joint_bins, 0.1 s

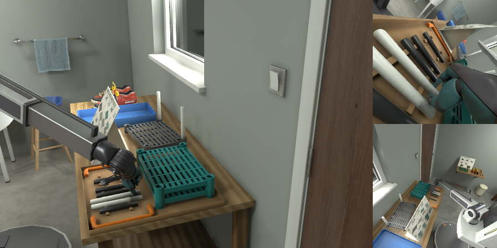R joints 39 73 281 36 -92 -148, 644 -345 19, 30 4 -95, -13 99 0, 2, tips 15 34 121, 16 65 122, 6 35 85, -8 31 76, -18 32 68. Torso joints 702. Base. Camera 618 -1507 738, 19 91 -36, 98 -21 -2

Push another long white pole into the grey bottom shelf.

128 130 126 128 126 129 0 128 128 128 128 127 129 128 128 126 128 127 126 128 128 127 128 128 128 128
